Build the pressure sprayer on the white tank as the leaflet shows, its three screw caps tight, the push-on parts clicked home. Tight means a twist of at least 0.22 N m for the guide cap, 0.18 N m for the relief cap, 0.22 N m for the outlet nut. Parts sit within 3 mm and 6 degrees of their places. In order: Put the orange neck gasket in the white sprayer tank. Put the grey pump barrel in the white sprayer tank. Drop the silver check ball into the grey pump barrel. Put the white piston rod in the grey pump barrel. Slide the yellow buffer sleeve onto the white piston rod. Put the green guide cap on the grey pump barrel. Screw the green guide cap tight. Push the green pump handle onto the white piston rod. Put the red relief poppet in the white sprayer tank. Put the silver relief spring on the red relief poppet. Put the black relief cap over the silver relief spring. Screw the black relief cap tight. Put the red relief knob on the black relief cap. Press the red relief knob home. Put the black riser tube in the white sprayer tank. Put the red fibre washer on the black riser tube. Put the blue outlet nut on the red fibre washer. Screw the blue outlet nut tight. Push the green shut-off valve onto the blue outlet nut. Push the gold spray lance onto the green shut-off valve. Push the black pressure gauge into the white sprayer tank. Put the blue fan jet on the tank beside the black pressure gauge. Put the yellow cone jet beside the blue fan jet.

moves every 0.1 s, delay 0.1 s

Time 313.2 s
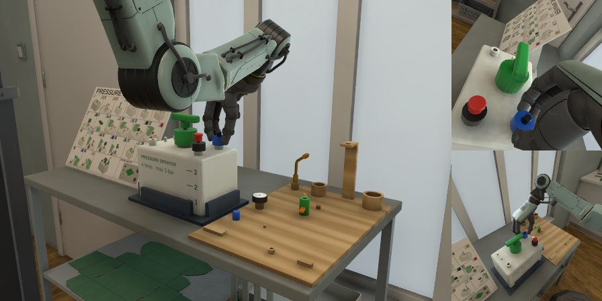C514 R494553493488599493445499583025t520534649i531579649m508578650r487551567e474512405

R500500498500533499500
R500500498500537499500
R499500498500537500500
R499500498500534500500
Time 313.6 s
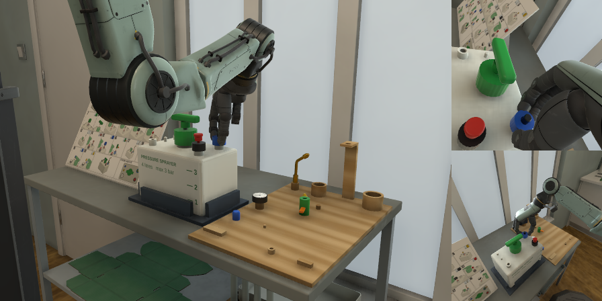C514 R494553492487599499489500599025t520534648i531579649m508578650r487551567e465516393

R499500499500532500500
R499500499500531500500
R499500499500530499500
R498500499500530499500
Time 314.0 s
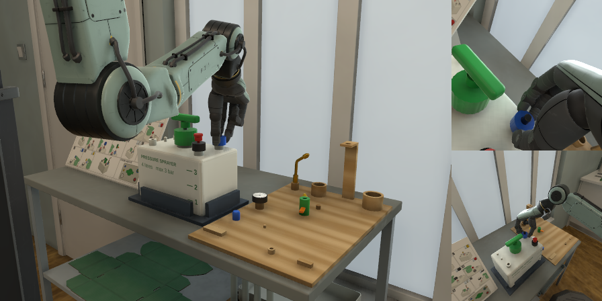C514 R494553492487599505538500593025t520534648i531579649m508578650r487551567e457518384

R498500500500530500500
R499500500500530500500
R498500500500530500500
R498500500500530500500
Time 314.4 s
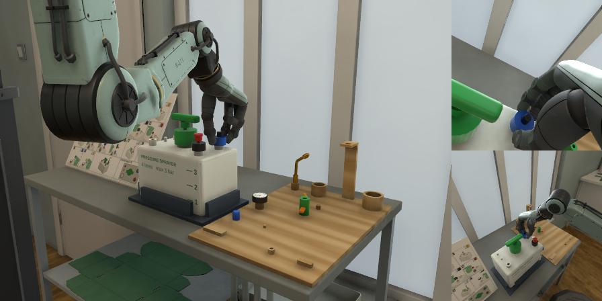C514 R494553492491599511575499566025t519534648i531579649m508578650r487551567e454519383

R498500501500532501500
R498500501499533501500
R499500501499522500500
R499500501499509500500
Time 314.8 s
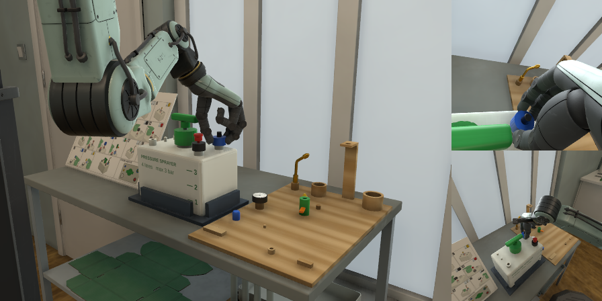C514 R493553492497599514597499524025t519534648i531579649m508578650r487551567e454518390

hold
hold
R500500501500499501500t502508498i499496499m500495498
R500500501500498500500t500501500i500499500m500499500
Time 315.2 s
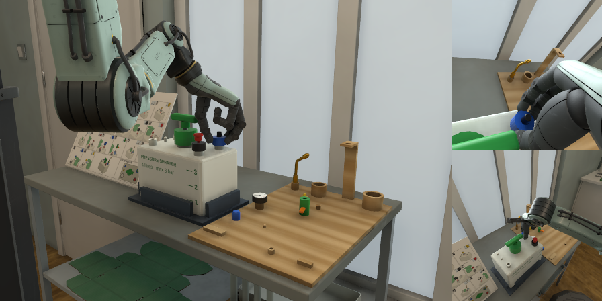C514 R493553492499599513599499516025t519534648i531579649m508578650r487551567e454517392

R500500501500498500500t500499500i500501500m500501500
hold
R500500500500498500500i500501500m500501500
R500500500500495500500t500499500i500501500m500501500
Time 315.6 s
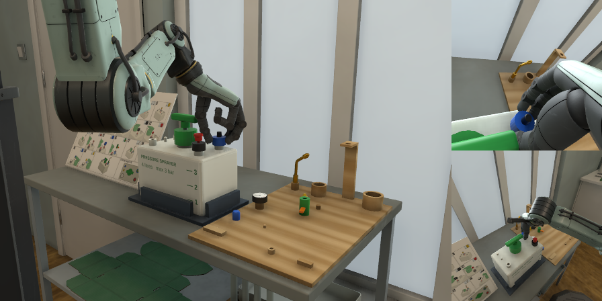C514 R493553492498599513598499518029t519532649i531580649m508580650r487551567e454517392

R500500500500488500500t500498500i500503500m500503500
R500500500500480500500t500498500i500502500
R501500499500474501500i500501500
R502500499500471501500t500499500m500501500r500498504
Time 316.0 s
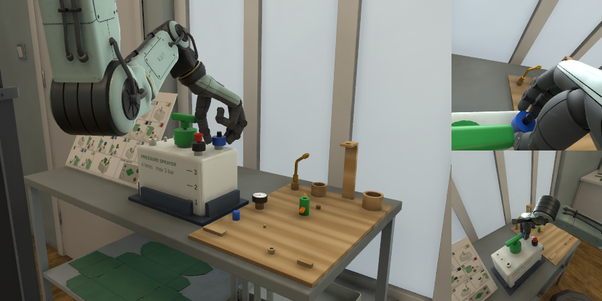C514 R493553492496599512594499535033t519531649i531583649m508582650r487551567e454518388

R502500500501470500500t501499500r500497507
R501500500501470500500r500497508
R501500500501470500500r500499507
R502500500500471500500r500500505
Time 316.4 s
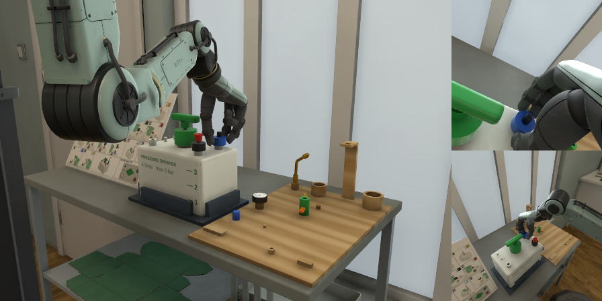C514 R493553492490599509568500573035t519529649i531583649m508583650r487548574e455519383

R502500500500471500500
R501500501500470500500
R501500501500470500500r500500501
R501500501500468501500
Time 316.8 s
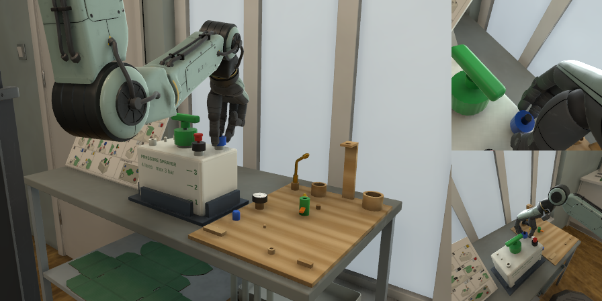C514 R494553492488599504529500596035t519529649i531583649m508583650r487548579e458518385

R502500501500466501500
R502500501500463500500
R501500501499461500500
R500500502499459500500
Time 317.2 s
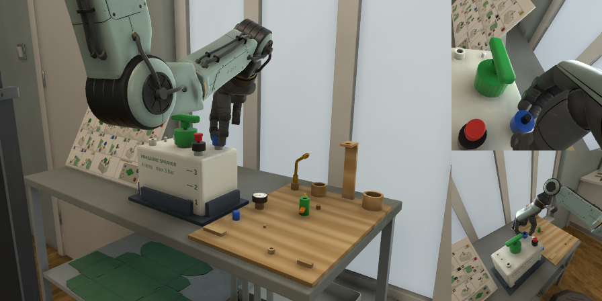C514 R494553492487599498478499597035t519529649i531583649m508583650r487548580e466516395

R500500502499459500500
R500499501500472501500
R500499500500489501500
R500500499499498500500
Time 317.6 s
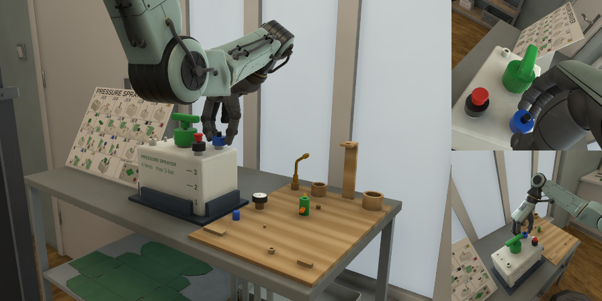C514 R494553493490599492430499571035t519529649i531583649m508583650r487548580e477509409

hold
Rt500501500i499500501m500499500
Rt500505500i499497501m500495500
R500500500500501500500i500496500
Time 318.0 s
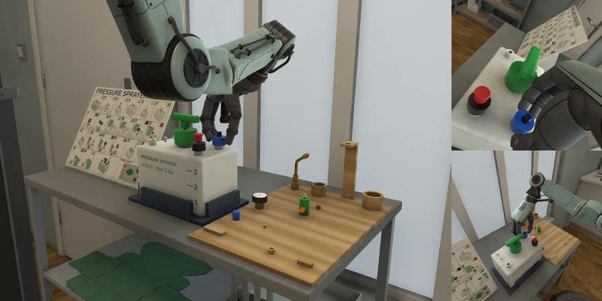C514 R494553493490599491429499570035t519529649i531583650m508583650r487548580e477509410

R500500500500502500500t500505500m500495500
Rt500501500m500499500
R500500499500502500500t501506498i499495499m500497498r500501499
R500500499500503500500t501512496i499493498m500494497r500500496
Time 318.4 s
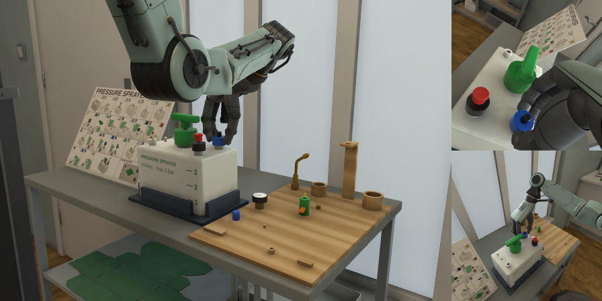C514 R494553493490599491430499572028t519533649i531581650m508579650r487548580e477509410

R500500499500510500500t501515496i499491498m500492497
R500500498500519500500r500500496
R500500498500530499500t502514497r500500497
R500500497500538499500i498492498r500500497
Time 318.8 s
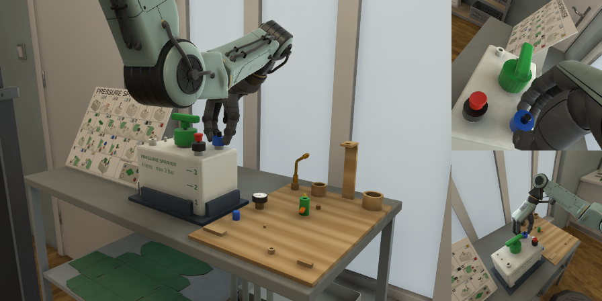C514 R494554493488599492443500582026t519535648i532580650m508579650r487548575e474511405

R499500497500539500500r500501497
R499500498501537500500r500501497
R499500498501535500500
R499500498500533499500t503514496r500501497
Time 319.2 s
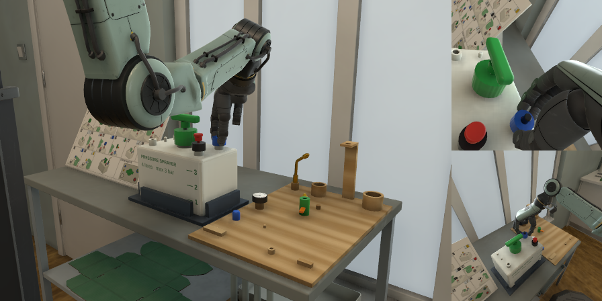C514 R494554492486599500496500600026t519534648i531580650m508579650r487549571e463517392

R498500498500531499500
R498500498500530500500
R498500499500530500500t503513497r500502498
R498500499500530499500
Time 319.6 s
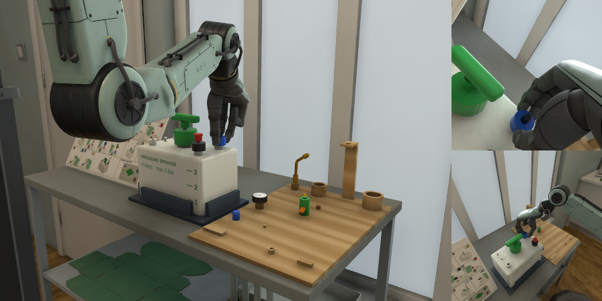C514 R494554492487599506543500590026t519535648i531580650m508579650r487550569e456519383

R498500499500529499500
R498500500500529500500
R498500500500530500500
R497500500499531500500
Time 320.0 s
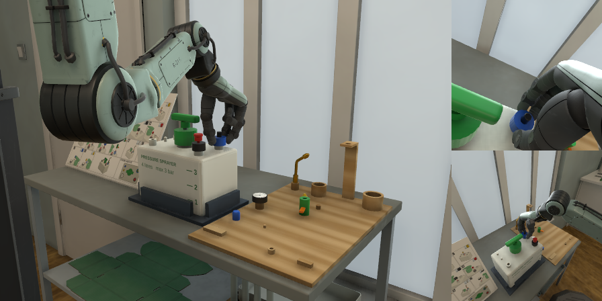C514 R494554492492599511579499562026t519534648i531580650m508578650r487552567e454519382

R497500501499533500500
R498500501499529500500
R498499501499515500500
hold
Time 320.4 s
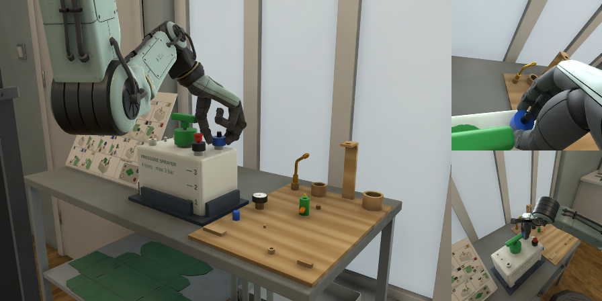C514 R493554492498599514598499520026t519534648i531580650m508578650r487552567e454518390

hold
Rt502508498i499495499m500496499
R499500500500499500500t500501500i500499500m500499500
Rt500499500i500501500m500501500
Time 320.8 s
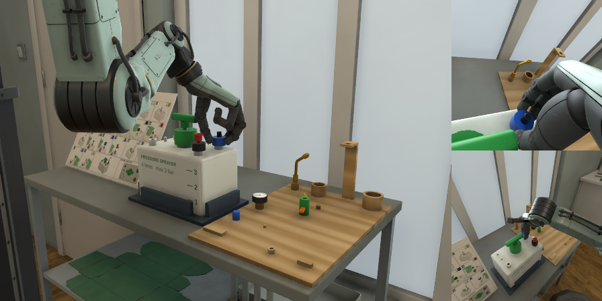C514 R493554492498599513599500517026t519534648i531580650m508579650r487552567e454517392

R500500500500498500500
R500500500500497500500t500499500i500501500m500501500
R500500500500496500500t500499500
R500500500500488500500t500497500i500503500m500503500
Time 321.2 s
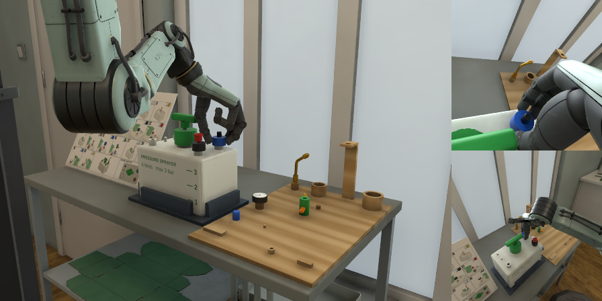C514 R493554492498599514598499519030t519532649i531582650m508580650r487552567e454518391

R501500500500480500500
R501500499500474500500i500501500m500502499
R501500499500471500500r500499502
R502500499500470500500r500497507
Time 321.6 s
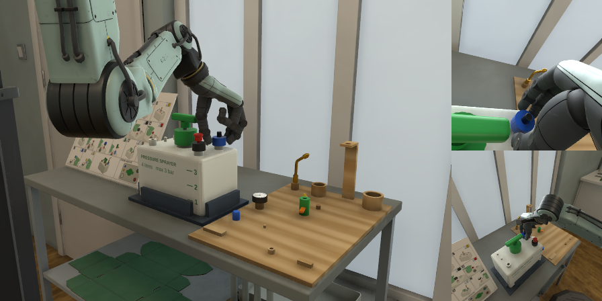C514 R493554492494599512589500545035t519530649i531584650m508583650r487552567e454518386

R502500500500470500500r500497509
R502500501501470500500r500498508
R502500501501470501500r500499505
R502500500500471501500r500500503
